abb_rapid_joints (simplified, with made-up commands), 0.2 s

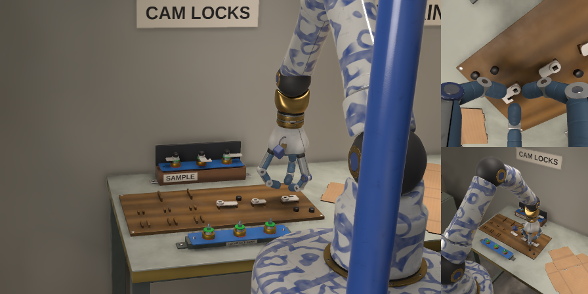R joints 22 38 -1 104 1 38 -30, 488 -178 45, 0 0 -100, 99 11 0, 23, tips 0 -20 132, 17 9 132, -17 10 132. Torso joints 533. Base. Camera -553 733 621, 77 -54 -33, -56 -83 3
MoveAbsJ [22.2,37.9,-0.7,104.0,0.9,38.2,-29.9], v10, fine, tool0;
g_MoveTo 22.9;
Set_thumb [0.0,-19.7,132.3];
Set_index [16.7,9.5,132.3];
Set_middle [-16.9,9.8,132.4];
Set_torso [532.6];
Set_base [0.0,0.0,0.0];

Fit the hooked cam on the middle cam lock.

MoveAbsJ [23.7,40.4,0.3,100.7,-0.2,39.1,-33.8], v100, fine, tool0;
g_MoveTo 22.6;
Set_thumb [0.0,-19.2,132.3];
Set_index [16.8,9.6,132.2];
Set_middle [-16.5,9.4,132.3];
